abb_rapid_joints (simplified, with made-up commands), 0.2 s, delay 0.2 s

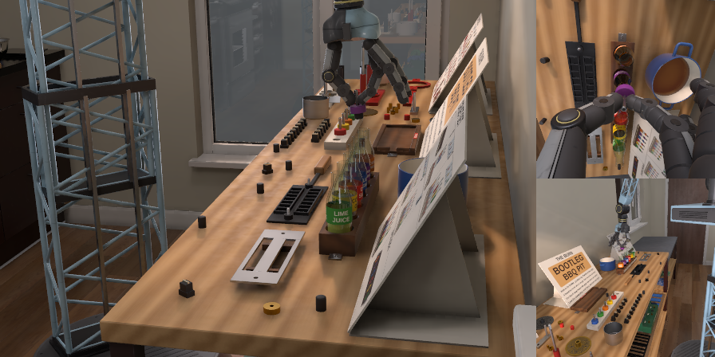R joints -23 52 1 101 4 22 -23, 689 282 227, 7 6 -100, 72 69 9, 1, tips 0 -15 175, 30 96 176, 0 9 177, -30 94 177. Torso joints 862. Base. Camera 1930 -724 546, -81 51 -30, 54 84 -3
MoveAbsJ [-23.1,51.9,0.6,101.5,3.5,21.6,-23.3], v10, fine, tool0;
g_MoveTo 0.8;
Set_thumb [0.0,-15.1,175.5];
Set_index [30.3,96.0,175.6];
Set_middle [0.0,9.0,176.8];
Set_ring [-30.3,94.3,176.7];
Set_torso [861.8];
Set_base [0.0,0.0,0.0];

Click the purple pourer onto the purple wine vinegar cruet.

MoveAbsJ [-21.4,54.3,0.9,99.0,3.1,21.7,-24.5], v50, fine, tool0;
g_MoveTo 0.0;
Set_thumb [0.0,16.6,157.8];
Set_index [30.3,94.0,176.6];
Set_middle [0.0,-32.6,149.2];
Set_ring [-30.3,94.2,176.8];
